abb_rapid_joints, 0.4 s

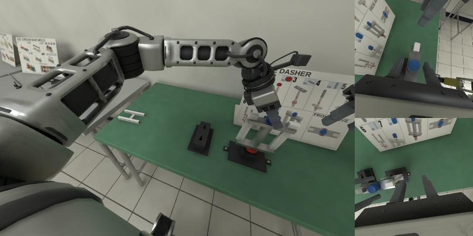R joints 133 53 -123 106 -76 76 44, 472 -261 245, 26 1 -96, 3 -100 -1, 42. L joints 99 12 -93 82 -65 52 -26, 469 -129 218, 2 -65 -76, -100 -3 -1, 51. Torso joints 378. Base. Head 24 43. Camera 116 33 456, 67 29 -68, 40 -92 0
T_ROB_R: MoveAbsJ [132.9,53.4,-123.0,105.5,-76.4,75.5,44.3], vmax, fine, tool0;
T_ROB_R: g_MoveTo 42.3;
T_ROB_L: MoveAbsJ [98.7,12.5,-93.5,81.5,-65.4,51.9,-25.5], vmax, fine, tool0;
T_ROB_L: g_MoveTo 50.6;
Set_torso [377.7];
Set_base [0.0,0.0,0.0];
Set_head [23.7,42.9];

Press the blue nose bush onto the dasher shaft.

T_ROB_L: MoveAbsJ [100.0,12.6,-92.5,81.2,-64.5,53.5,-25.2], vmax, fine, tool0;
Set_head [23.5,42.9];
